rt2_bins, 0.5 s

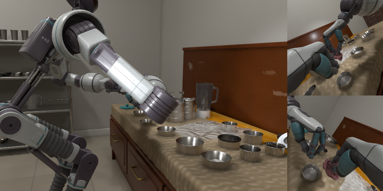R 619 -83 713, 36 21 -91, 77 47 42, 0, tips 20 39 152, 29 58 153, 6 57 153. L 581 11 684, 27 -44 -86, -45 73 -52, 0, tips 19 -49 152, 31 -60 154, 6 -63 154. Base. Camera -376 -1287 1012, 60 78 -16, 80 -61 1

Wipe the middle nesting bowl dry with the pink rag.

0 128 128 127 129 127 128 255 128 128 128 128 128 128 128 128 128 128 128 128 128 128 128 255 127 129 128 128 128 128 128 128 128 122 95 83
